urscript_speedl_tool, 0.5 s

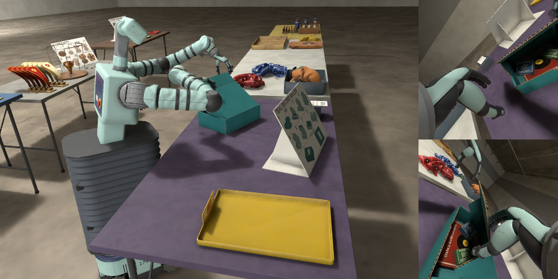R -39 518 1662, 36 91 19, 82 -40 41, 58, tips 13 4 104, 18 75 105, 3 74 105. L 57 486 1915, 9 99 -9, -88 12 47, 57, tips 13 -5 104, 18 -74 105, 4 -74 105. Base. Camera 698, -3 43 90, 100 6 0

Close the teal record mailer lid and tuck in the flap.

speedl(in_tool([0.000, 0.001, -0.001, 0.00, 0.00, 0.00]), a=5) # right
rq_move(75) # right
set_thumb([0.000, 0.000, 0.000]) # right
set_index([0.000, 0.000, 0.000]) # right
set_middle([0.000, 0.000, 0.000]) # right
speedl(in_tool([0.157, -0.051, -0.101, 0.34, -0.01, 0.35]), a=5) # left
rq_move(74) # left
set_thumb([0.000, 0.000, 0.000]) # left
set_index([0.000, 0.000, 0.000]) # left
set_middle([0.000, 0.000, 0.000]) # left
set_base([0.000, 0.000, 0.000])
